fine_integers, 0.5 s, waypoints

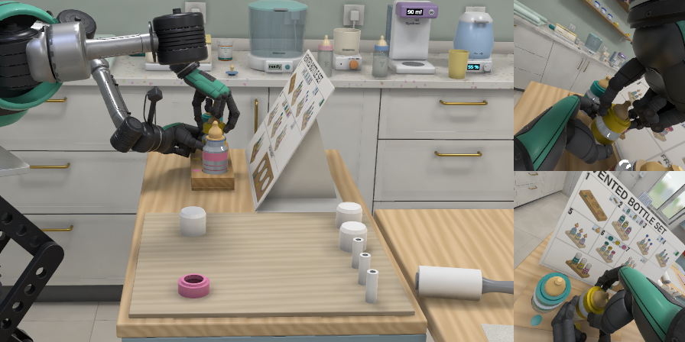R 521 -118 114, 1 1 -100, 70 -71 0, 44, tips 14 17 124, 24 76 126, 6 77 125, -10 42 56, -22 42 51. L 516 -113 65, 80 -48 -36, -52 -86 -1, 49, tips 15 -13 125, 24 -77 125, 6 -77 125, -10 -43 56, -22 -41 51. Base. Camera -542 -1703 642, 57 76 -32, 80 -59 2
52063,-11800,11351,-29006,-11919,-212,4448,1406,1713,12420,2366,7649,12560,585,7672,12511,-1025,4201,5616,-2181,4158,5082,51558,-11308,6533,22849,-6405,15641,4942,1498,-1251,12456,2372,-7688,12515,622,-7697,12523,-1003,-4331,5570,-2181,-4143,5104,0,0,0

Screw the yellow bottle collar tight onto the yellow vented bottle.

51893,-11727,11203,-31323,1972,-30,2943,1653,3936,12010,2287,6557,12330,589,6667,12285,-1062,4233,5580,-2116,4076,5133,51512,-11309,6524,22841,-6407,15649,3477,1651,-4049,11948,2209,-6325,12329,588,-6420,12180,-1034,-4276,5581,-2114,-4062,5185,-11,-6,-2
